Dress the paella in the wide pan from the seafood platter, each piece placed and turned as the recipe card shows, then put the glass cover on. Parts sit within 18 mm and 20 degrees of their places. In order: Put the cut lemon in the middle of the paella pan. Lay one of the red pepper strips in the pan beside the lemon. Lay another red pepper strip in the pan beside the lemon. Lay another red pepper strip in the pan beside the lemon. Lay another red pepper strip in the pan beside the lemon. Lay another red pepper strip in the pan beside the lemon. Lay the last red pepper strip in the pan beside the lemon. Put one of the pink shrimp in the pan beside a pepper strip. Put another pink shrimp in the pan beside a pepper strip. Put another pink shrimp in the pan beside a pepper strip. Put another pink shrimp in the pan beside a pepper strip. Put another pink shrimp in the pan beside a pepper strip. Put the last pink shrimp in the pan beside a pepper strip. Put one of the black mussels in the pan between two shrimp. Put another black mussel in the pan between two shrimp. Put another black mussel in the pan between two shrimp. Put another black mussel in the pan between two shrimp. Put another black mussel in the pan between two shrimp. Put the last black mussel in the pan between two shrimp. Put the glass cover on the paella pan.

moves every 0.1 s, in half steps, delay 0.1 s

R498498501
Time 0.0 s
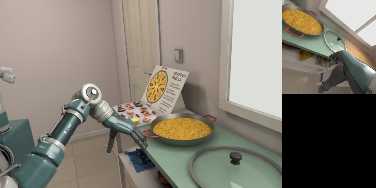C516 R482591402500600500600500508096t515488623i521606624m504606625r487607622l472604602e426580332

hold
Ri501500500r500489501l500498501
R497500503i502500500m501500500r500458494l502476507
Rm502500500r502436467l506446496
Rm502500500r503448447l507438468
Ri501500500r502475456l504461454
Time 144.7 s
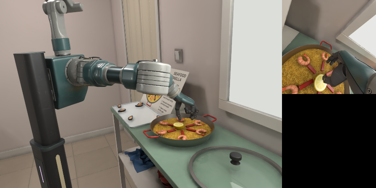C516 R547600483500600500599500511043t515518624i524576626m506576626r490540565l478539559e511533401

R436500582
R436502582500496500500
R436506582e549518587
R437510580500496500500e544516594
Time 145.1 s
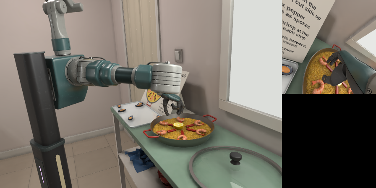C516 R534600500501600500599499513043t515518625i524576626m506576626r490540566l478539560e522537418

R439516579500496500500e538516597
R442524571500496500500e528520594
R453532556500496500500
R467536539
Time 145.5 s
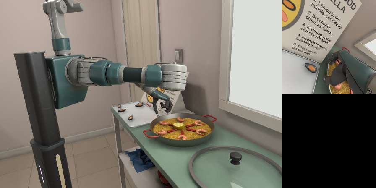C516 R522605516501600500599499516043t515518625i524576626m506576626r490540566l478539560e529542439

R480524520
hold
hold
hold
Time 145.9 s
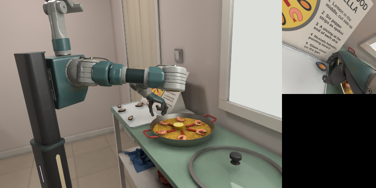C516 R519609520501600500599499516043t515518625i524576626m506576626r490540566l478539560e529544443

R502504509t500503500i500496500m500497500
R506510519t500503499i500497499m500498499
R505520515t500507499i500496499m500497499r500501498l500501498
R501526504t500501500i500499500m500499500r500501500l501500500
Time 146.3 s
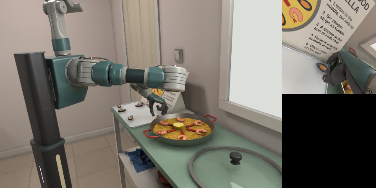C516 R520610522501600500599499516038t515521624i523573625m506574625r490540566l478539559e529545445

R496524498t500504500i500497500m500498500r500500499l501500499
R496516498t500499500i500499500r500500501l500500501
Rt500503500i500499500
R494502500t500499500r500500501l500500501
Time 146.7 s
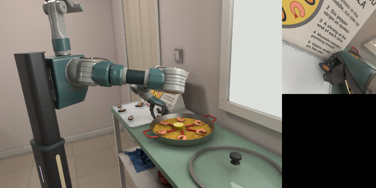C516 R520615522501600500599499516033t515523624i523571625m506572625r490540565l479539559e529546445

R492500499
R489500499
R486500496t500499500
R485500497
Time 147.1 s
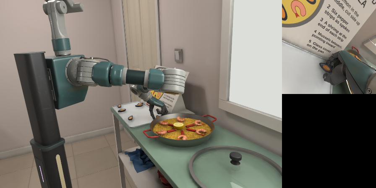C516 R519615522501600500599499516034t515523624i523571625m506572625r490540566l479539560e529547446

R487498498
R490496498
R494488500
R496478498
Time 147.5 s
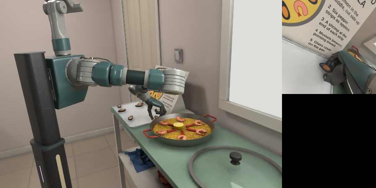C516 R517615522501600500599499516034t515523624i523571625m506572625r490540566l479539560e529547446

R499470490
R501468483
R500478487
hold
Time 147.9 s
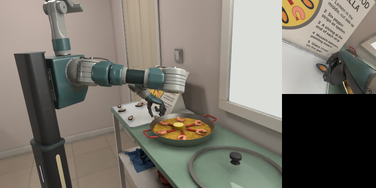C516 R517609520501600500599499516034t515523624i523571625m506572625r490540566l479539560e529545443

hold
R497500500
R497502500500498500500
R499510508500496500500
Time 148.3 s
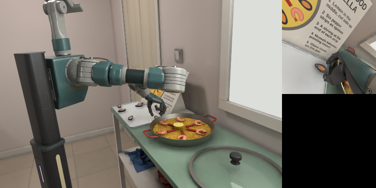C516 R517609519501600500599499517034t515523624i523571625m506572625r490540566l479539560e529545443

R502518517500494500500
R500526516e502502511
R498528507
R497522500
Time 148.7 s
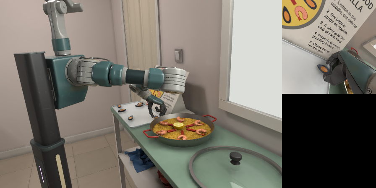C516 R518614522500600500598500520034t515523624i523571625m506572625r490540566l479539560e529546445

R497516497
R499508498
hold
hold
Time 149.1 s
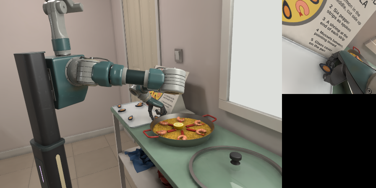C516 R518616522501600501598499520034t515522624i523571625m506572625r490540566l479539560e529547445

Rt500505500i500495500m500495500
Rt500511500i500490500m500490500
Rt500502500i500499500m501500500
Rt501507499i500497500m500499500r500500499l500500499
